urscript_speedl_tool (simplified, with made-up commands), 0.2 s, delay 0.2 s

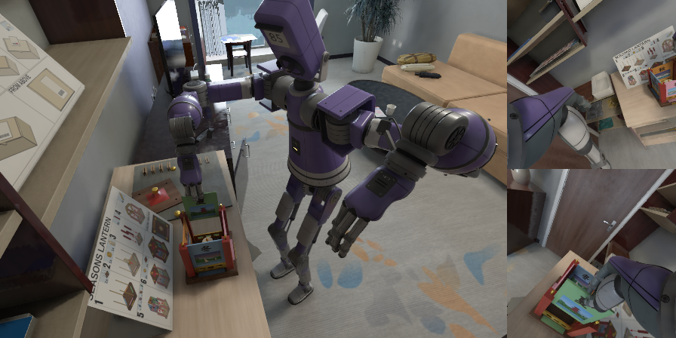R -205 624 638, -1 100 -1, 21 -1 -98, 0, tips 15 40 124, 21 54 124, 5 54 125, -10 40 66. L 180 430 334, 0 100 0, 86 0 51, 96, tips 15 12 123, 21 -106 124, 4 -106 125, -13 -107 122. Base. Camera 893, -3 63 77, 100 4 0

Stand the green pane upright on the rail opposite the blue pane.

right: speedl(in_tool([0.001, 0.000, 0.129, -0.04, 0.01, 0.00]), a=5)
right: rq_move(254)
right: set_thumb([0.000, 0.000, 0.000])
right: set_index([0.000, 0.000, 0.000])
right: set_middle([0.000, 0.000, 0.000])
right: set_ring([0.000, 0.000, 0.000])
left: speedl(in_tool([0.000, 0.000, 0.000, 0.00, 0.00, 0.00]), a=5)
left: rq_move(0)
left: set_thumb([0.000, 0.000, 0.000])
left: set_index([0.000, 0.000, 0.000])
left: set_middle([0.000, 0.000, 0.000])
left: set_ring([0.000, 0.000, 0.000])
set_base([0.000, 0.000, 0.00])
